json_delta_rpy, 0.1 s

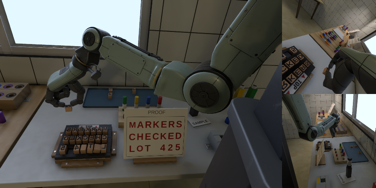R 192 535 85, 11 2 -99, -44 90 -3, 6, tips 22 38 129, 24 72 131, 8 54 76, -13 52 68. Base. Camera -239 199 470, 83 14 -54, 22 -97 8

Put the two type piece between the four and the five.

{"arm": {"position": {"x": -20.2, "y": -4.0, "z": -0.1}, "rotation": {"roll": -0.1, "pitch": 0.2, "yaw": 8.1}, "grip": 0.00}}
